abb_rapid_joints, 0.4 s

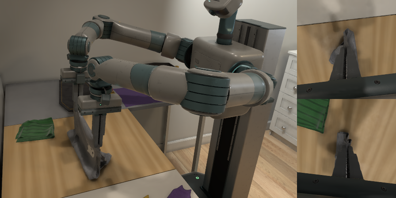R joints 104 31 -98 98 -82 85 -26, 636 -136 890, 8 1 -100, -100 -4 -8, 3. L joints 108 31 -103 101 -80 82 -20, 620 138 891, 7 0 -100, 100 5 7, 4. Torso joints 556. Base. Camera 804 915 1423, -38 -82 -42, -92 40 6
T_ROB_R: MoveAbsJ [104.0,30.9,-98.3,97.9,-82.4,85.2,-26.4], vmax, fine, tool0;
T_ROB_R: g_MoveTo 3.4;
T_ROB_L: MoveAbsJ [107.8,31.3,-103.2,101.1,-80.0,81.9,-19.5], vmax, fine, tool0;
T_ROB_L: g_MoveTo 3.8;
Set_torso [555.8];
Set_base [0.0,0.0,0.0];

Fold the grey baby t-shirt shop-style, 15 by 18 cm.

T_ROB_R: MoveAbsJ [104.5,30.4,-98.2,96.8,-83.4,85.1,-27.0], vmax, fine, tool0;
T_ROB_R: g_MoveTo 0.0;
T_ROB_L: MoveAbsJ [108.1,31.0,-102.9,99.9,-81.0,81.7,-20.2], vmax, fine, tool0;
T_ROB_L: g_MoveTo 0.0;
